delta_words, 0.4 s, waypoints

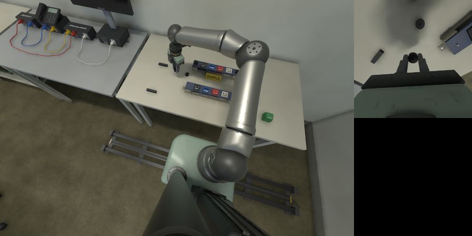R -7 606 583, 0 100 1, 55 0 -83, 26. Base. Camera 687, 0 93 36, 100 0 0

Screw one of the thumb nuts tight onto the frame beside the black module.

R right 42 near 50 ccw 44 close 26 B500500500
